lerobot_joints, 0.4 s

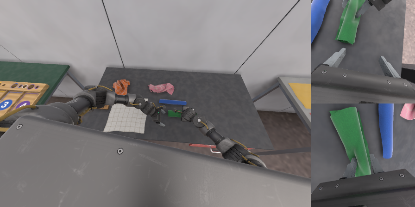R joints 19 18 -52 82 -12 -60 -32, 519 -129 828, 47 5 -88, 88 10 47, 40. L joints 48 22 -98 83 -28 -14 49, 431 17 843, 8 -56 -82, -99 -15 0, 100. Torso joints 945. Base. Head 12 60. Camera 115 14 1624, 49 10 -87, 21 -98 0
{"right_j1.pos": 19.5, "right_j2.pos": 17.7, "right_j3.pos": -51.9, "right_j4.pos": 82.2, "right_j5.pos": -11.6, "right_j6.pos": -60.3, "right_j7.pos": -31.6, "right_grip.pos": 36, "left_j1.pos": 48.2, "left_j2.pos": 22.1, "left_j3.pos": -97.8, "left_j4.pos": 82.8, "left_j5.pos": -27.7, "left_j6.pos": -14.2, "left_j7.pos": 48.6, "left_grip.pos": 90, "t1.pos": 944.7, "forward.pos": 0.0, "left.pos": 0.0, "turn_left.pos": 0.0, "pan.pos": 12.0, "tilt.pos": 60.0}

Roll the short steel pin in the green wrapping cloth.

{"right_j1.pos": 19.4, "right_j2.pos": 17.8, "right_j3.pos": -52.1, "right_j4.pos": 82.1, "right_j5.pos": -11.3, "right_j6.pos": -60.1, "right_j7.pos": -31.6, "right_grip.pos": 23, "left_j1.pos": 48.2, "left_j2.pos": 22.1, "left_j3.pos": -97.8, "left_j4.pos": 82.8, "left_j5.pos": -27.7, "left_j6.pos": -14.2, "left_j7.pos": 48.6, "left_grip.pos": 90, "t1.pos": 944.6, "forward.pos": 0.0, "left.pos": -0.1, "turn_left.pos": 0.0, "pan.pos": 12.0, "tilt.pos": 60.0}
